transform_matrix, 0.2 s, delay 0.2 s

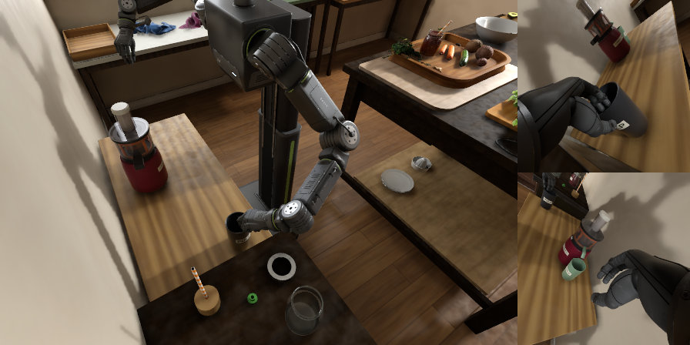R 370 -399 360, 9 12 -99, 57 81 15, 24, tips 12 21 105, 20 58 105, 5 58 105, -8 33 56, -18 33 50. L 275 413 123, 18 -21 -96, -61 74 -27, 24, tips 13 -21 104, 20 -58 105, 5 -58 105, -8 -34 55, -18 -33 50. Base. Camera 501 835 887, -35 -58 -73, -86 51 0
right matrix: -0.820 0.565 0.088 0.370 0.572 0.812 0.116 -0.399 -0.006 0.146 -0.989 0.360; gripper: 0.024; thumb: 0.012 0.021 0.105; index: 0.020 0.058 0.105; middle: 0.005 0.058 0.105; ring: -0.008 0.033 0.056; little: -0.018 0.033 0.050
left matrix: -0.769 -0.615 0.178 0.275 -0.640 0.739 -0.210 0.413 -0.002 -0.275 -0.961 0.123; gripper: 0.024; thumb: 0.013 -0.021 0.104; index: 0.020 -0.058 0.105; middle: 0.005 -0.058 0.105; ring: -0.008 -0.034 0.055; little: -0.018 -0.033 0.050
base: 0.000 0.000 0.000

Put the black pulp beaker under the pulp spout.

right matrix: -0.820 0.565 0.089 0.370 0.572 0.812 0.116 -0.400 -0.007 0.146 -0.989 0.322; thumb: 0.012 0.020 0.105; index: 0.020 0.059 0.106; middle: 0.006 0.058 0.105; ring: -0.008 0.033 0.055; little: -0.018 0.033 0.049
left matrix: -0.769 -0.615 0.178 0.275 -0.640 0.739 -0.211 0.413 -0.002 -0.276 -0.961 0.123; index: 0.019 -0.057 0.105
